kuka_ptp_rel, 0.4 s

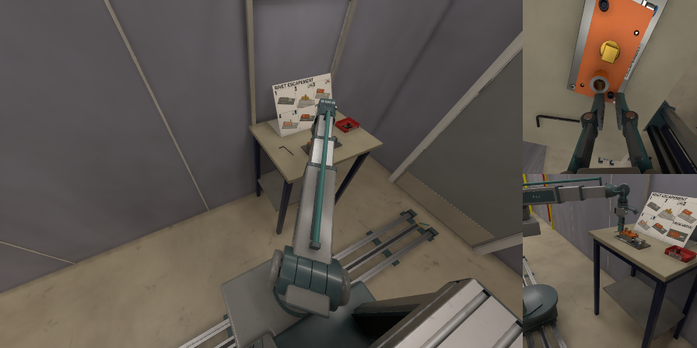R joints 41 97 116 116 0 -97 27, 571 -448 915, 0 0 -100, -92 -39 0, 15. Torso joints 573. Base. Camera 24 137 1558, 58 -27 -77, -43 -90 0

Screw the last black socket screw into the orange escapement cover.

PTP_REL {A1 0.49, A2 -0.01, A3 0.8, A4 0.8, A5 0.07, A6 0.04, A7 -49.04}
